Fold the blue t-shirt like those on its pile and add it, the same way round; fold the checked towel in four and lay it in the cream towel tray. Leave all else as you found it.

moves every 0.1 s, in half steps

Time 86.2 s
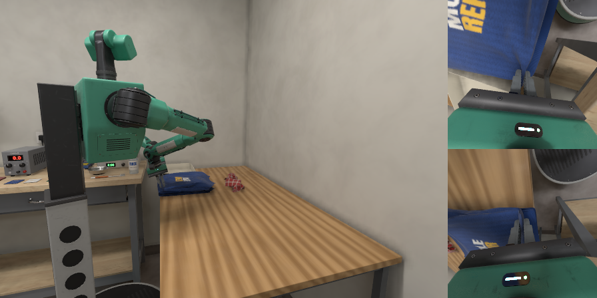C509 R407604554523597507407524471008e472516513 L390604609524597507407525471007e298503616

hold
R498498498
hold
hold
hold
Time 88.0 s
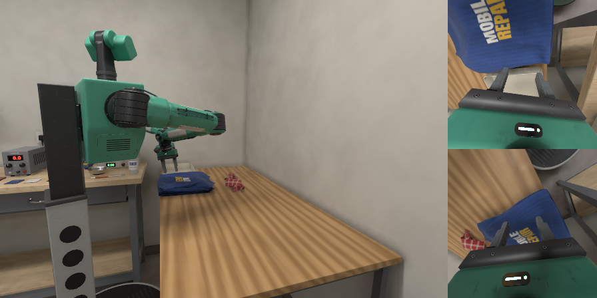C509 R422581557515599503402515515060e489507503 L404579616515599503402515509060e307497621

R573482514506536506500 L572476528503530508500
R571488512506536506500 L568484527505532508500
R565492511503534508500 L562490525506532506500
R559496511504536506500 L559494521504532506500
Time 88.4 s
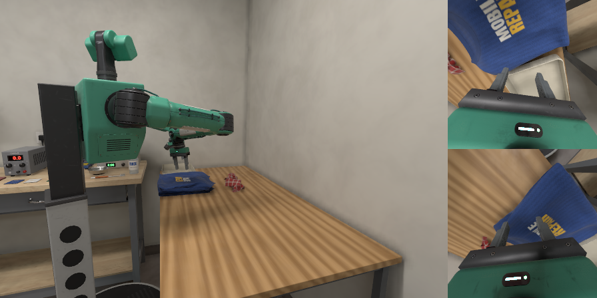C509 R437578560510599502409508541060e497507494 L419576622510599503406509532060e323496625

R555500510502536504500 L555498518502534504500e565496509
R553502510502536504500 L551500518502536504500
R551506510502536504500 L549502518502536504500
R551508510502536504500 L551504516500536504500
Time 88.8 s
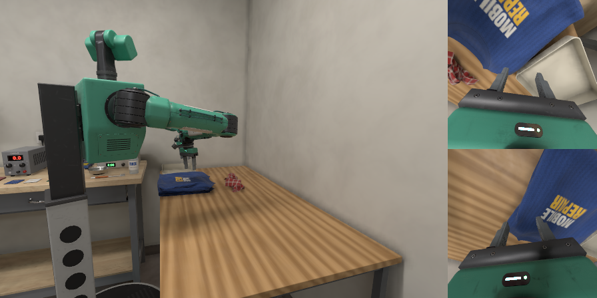C509 R449579563507600501423505564060e501509488 L431576627507600501417505556060e337496626

R551512510502536504500 L551506516500536504500
R551514510502538504500 L549510516502538504500
R551518510500538504500 L549514516502538504500
R549522510500536504500 L547516516502536504500
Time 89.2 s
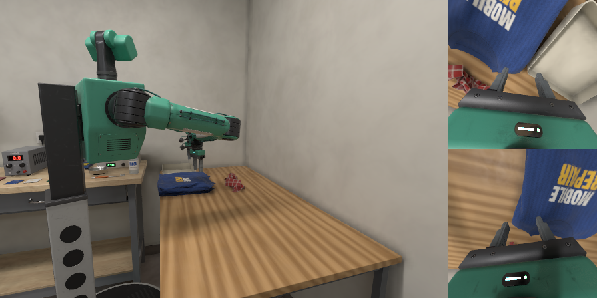C509 R461582565504600500444502583060e503512485 L442579631504600500436503577060e350498626

R547526510502534504500 L545518514502536504500e565510491
R543526509502532504500 L543520511502532502500e561510489
R537524509502528502500 L537520511502528502500
R528520506502522502500 L525518508502522502500
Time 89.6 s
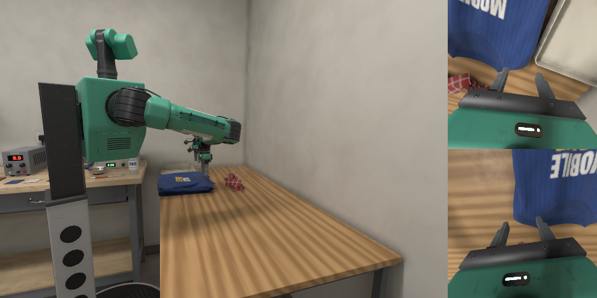C509 R469588568501600500463501593060e503515483 L450583634501600500454501589060e361500624

R518514503500516500500 L516512503502516502500
R510504501500508500500 L510502501
hold
hold
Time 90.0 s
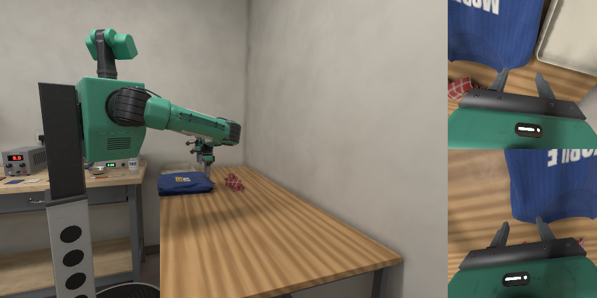C509 R473590569500600500472500596060e503516482 L454585635500600500463500593060e365502623

R498498496 L498498496
R500498498502498500485 L498498498
R504498500502492502500 L496496502500496500500
R508498505502486504500 L493492508500490500500
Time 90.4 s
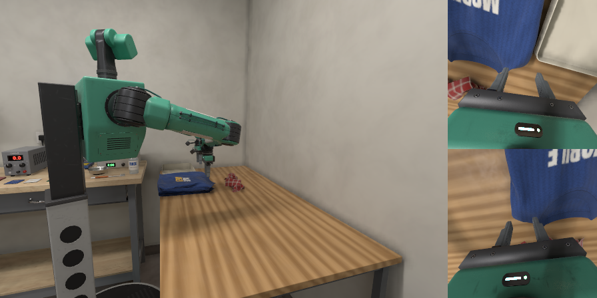C509 R473590569499600500470499595045e503516482 L453585635500600500462500592060e365502623

R511498509502476506500 L491488513500484500500
R515500513503468508500 L488486519500480500500
R517500513503464510500 L486486521500478500500
R517500513503464510500 L486486519500478500500
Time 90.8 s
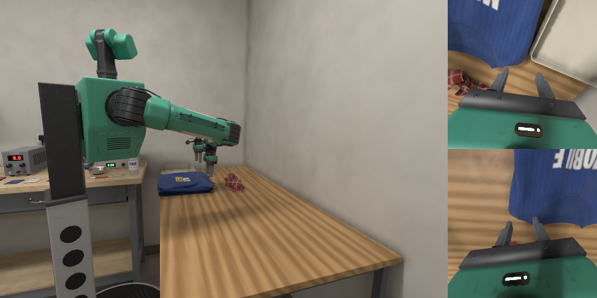C509 R476591572493600501450496587045e503517482 L451583640500600500449500586060e362501624

R517500513505464510500 L489486517500478500500
R515500511505464510500 L488488519500478500500
R513500509503464510500 L488488519500478500500
R513502511503466508500 L486486519500478500500
